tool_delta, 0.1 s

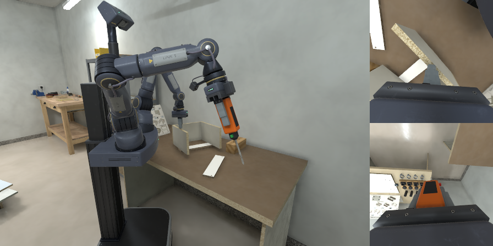R 139 156 574, 31 93 -21, 54 1 84, 42. L -36 404 1319, 4 99 -10, -92 8 39, 0. Base. Camera 597, 0 27 96, 100 1 0

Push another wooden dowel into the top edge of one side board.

R499501498500500500490 L490503478498500500522 B500500500
